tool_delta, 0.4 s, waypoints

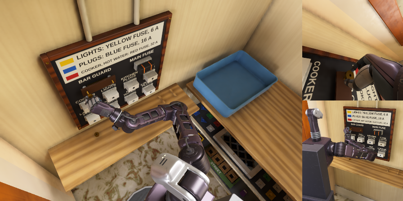R -197 711 471, -57 0 82, -68 -57 -47, 12, tips 14 22 104, 14 54 105, 5 38 53, -8 35 47, -18 34 43. Base. Camera 1906, 7 83 55, 100 -8 0

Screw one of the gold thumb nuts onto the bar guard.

R499500508500500500488t503525491i502475489m500500500r500500500l500500500 B500500500
